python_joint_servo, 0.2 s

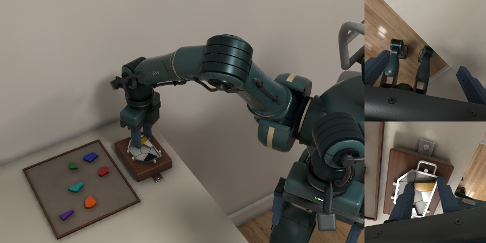R joints 142 9 98 121 46 54 -18, 159 -536 49, 0 0 -100, -100 6 0, 37. L joints 140 -4 -108 58 143 -100 59, 412 -59 275, 0 0 -100, 0 -100 0, 110. Torso joints 246. Base. Camera 956 -29 984, -66 -32 -68, -45 89 0
right.servo_j([2.487, 0.153, 1.712, 2.115, 0.806, 0.949, -0.313])
right.gripper.move(0.037)
left.servo_j([2.444, -0.078, -1.894, 1.015, 2.499, -1.754, 1.033])
left.gripper.move(0.110)
torso.move(0.246)
base.move(0.000, 0.000, 0.000)

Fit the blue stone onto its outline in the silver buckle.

right.servo_j([2.487, 0.145, 1.702, 2.107, 0.798, 0.966, -0.306])
right.gripper.move(0.048)
left.servo_j([2.444, -0.077, -1.894, 1.016, 2.499, -1.753, 1.033])
